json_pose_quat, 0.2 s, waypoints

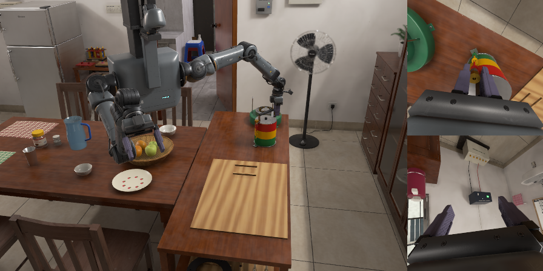R 674 -224 568, 78 0 -62, 0 100 0, 94. L -44 850 189, 0 0 -100, 92 -40 0, 24. Base. Camera 1670 -490 1144, -80 38 -46, 44 90 -3
{"right": {"position": [0.674, -0.224, 0.568], "rotation": [0.435, -0.001, 0.901, -0.001], "gripper": 0.094}, "left": {"position": [-0.044, 0.850, 0.189], "rotation": [0.002, 0.837, 0.547, 0.002], "gripper": 0.024}, "base": [0.000, 0.000, 0.000]}

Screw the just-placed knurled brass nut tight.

{"right": {"position": [0.674, -0.224, 0.567]}, "left": {"position": [-0.042, 0.848, 0.189], "rotation": [0.002, 0.894, 0.448, 0.002], "gripper": 0.039}}
